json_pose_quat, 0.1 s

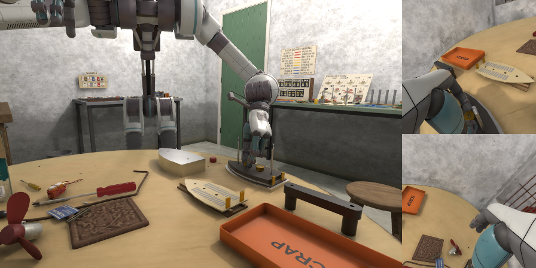R 612 -212 423, 0 0 -100, 100 0 0, 119, tips 21 -14 152, 30 130 154, 6 130 155. L 579 274 53, -2 -25 -97, -100 8 0, 9, tips 21 -38 152, 24 -80 154, 9 -55 79. Base. Camera 1236 -54 291, -95 25 -21, 25 97 0
{"right": {"position": [0.612, -0.212, 0.423], "rotation": [0.001, 0.707, 0.707, 0.000], "gripper": 0.119, "thumb": [0.021, -0.014, 0.152], "index": [0.030, 0.130, 0.154], "middle": [0.006, 0.130, 0.155]}, "left": {"position": [0.579, 0.274, 0.053], "rotation": [0.093, 0.674, -0.728, 0.085], "gripper": 0.009, "thumb": [0.021, -0.038, 0.152], "index": [0.024, -0.080, 0.154], "middle": [0.009, -0.055, 0.079]}, "base": [0.000, 0.000, 0.000]}

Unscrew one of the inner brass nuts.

{"right": {"position": [0.613, -0.212, 0.423]}, "left": {"position": [0.581, 0.275, 0.052], "rotation": [0.110, 0.552, -0.824, 0.071], "gripper": 0.012, "thumb": [0.022, -0.036, 0.152], "index": [0.024, -0.081, 0.154], "middle": [0.009, -0.055, 0.078]}}
